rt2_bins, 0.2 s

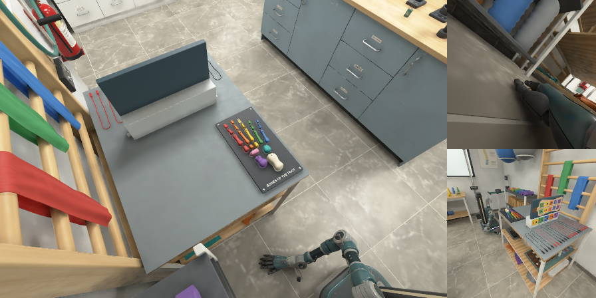R 272 -454 -37, 45 -28 -85, 73 -44 53, 27, tips 65 91 86, 32 133 108, 5 132 120, -20 122 116, -43 99 102. Base. Camera 525 -587 1692, -24 -42 -88, -84 54 -2

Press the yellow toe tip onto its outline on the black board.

0 128 128 130 128 128 128 178 128 128 128 128 131 125 129 132 126 128 132 125 127 132 126 128 128 128
